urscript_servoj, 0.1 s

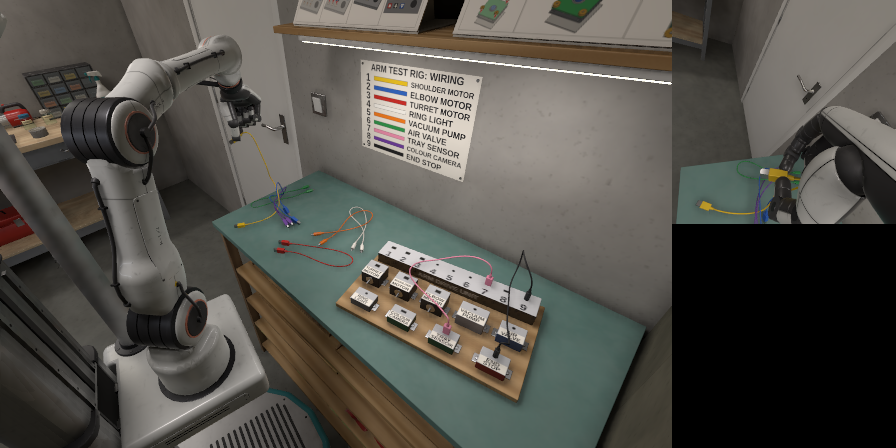R joints -50 6 85 -7 67 -33, 397 495 324, -8 -3 -100, 47 88 -6, 0, tips 25 53 154, 27 80 157, 9 64 89, -14 61 79, -31 59 72. Torso joints 504. Base. Camera 157 -546 731, 38 70 -60, 85 -52 -7
servoj([-0.8732, 0.1042, 1.4884, -0.1274, 1.1613, -0.5690])
rq_move(255)
set_thumb([0.025, 0.053, 0.154])
set_index([0.027, 0.080, 0.157])
set_middle([0.009, 0.064, 0.089])
set_ring([-0.014, 0.061, 0.079])
set_little([-0.031, 0.059, 0.072])
set_torso([0.504])
set_base([0.000, 0.000, 0.0000])

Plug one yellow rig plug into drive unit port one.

servoj([-0.9196, 0.0990, 1.3396, -0.3644, 1.3183, -0.4999])
set_thumb([0.027, 0.072, 0.143])
set_index([0.030, 0.060, 0.145])
set_ring([-0.015, 0.061, 0.079])
